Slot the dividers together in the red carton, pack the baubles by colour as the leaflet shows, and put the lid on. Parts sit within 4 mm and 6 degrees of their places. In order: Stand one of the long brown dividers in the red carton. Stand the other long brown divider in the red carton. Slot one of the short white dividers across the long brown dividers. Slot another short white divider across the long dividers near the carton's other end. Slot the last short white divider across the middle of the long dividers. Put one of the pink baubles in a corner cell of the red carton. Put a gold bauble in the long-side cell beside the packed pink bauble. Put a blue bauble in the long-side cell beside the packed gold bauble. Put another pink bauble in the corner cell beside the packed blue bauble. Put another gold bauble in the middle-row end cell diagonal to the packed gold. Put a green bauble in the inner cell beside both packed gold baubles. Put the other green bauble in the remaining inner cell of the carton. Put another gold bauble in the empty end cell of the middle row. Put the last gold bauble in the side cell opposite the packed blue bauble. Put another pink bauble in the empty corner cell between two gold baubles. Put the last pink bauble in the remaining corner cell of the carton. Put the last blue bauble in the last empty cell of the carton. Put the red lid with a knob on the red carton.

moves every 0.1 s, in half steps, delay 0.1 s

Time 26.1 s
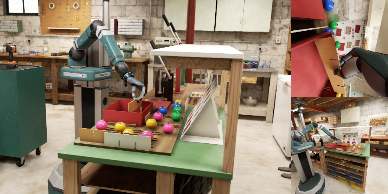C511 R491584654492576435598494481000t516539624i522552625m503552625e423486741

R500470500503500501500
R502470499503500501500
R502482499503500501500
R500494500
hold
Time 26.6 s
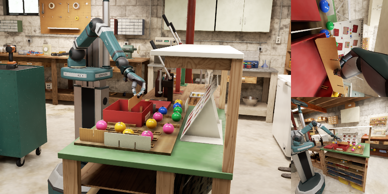C511 R491579654492577437598495480000t516539624i522552625m503552625e422483742

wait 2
R498502501497500499500
R498506501496500498500
R498512501497500499500
R498516501497498499500
R498518501
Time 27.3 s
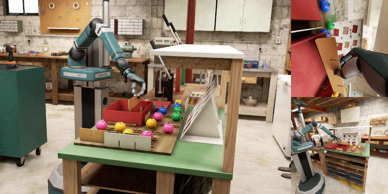C511 R491581654493576435598493481000t516539624i522552625m503552625e423484742

R500518500
R500516500500500500500
R500514500
R498510501
hold
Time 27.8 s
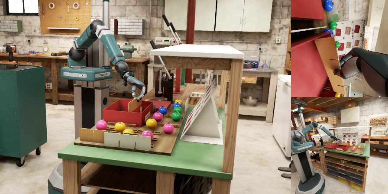C511 R491585654493576435598493481000t516539624i522552625m503552625e424486741

hold
hold
R501488497503500501500
R501474497
R500468500503502501500
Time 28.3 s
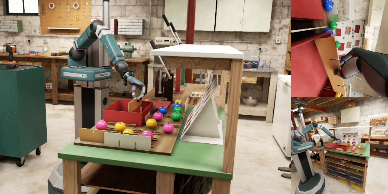C511 R491583654492576436598494481000t516539624i522552625m503552625e423485741

R503470501504502502500
R502482499503500501500t500515495i498489496
R500494500
hold
R500500500500500500500
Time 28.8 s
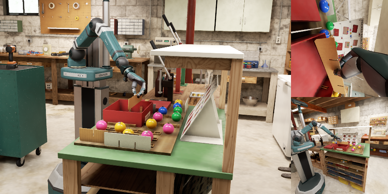C511 R492579654492577437598495480000t515539624i521551626m503552625e422483743

hold
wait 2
R500506500
R501516502499500498500
R501520502
R498520501
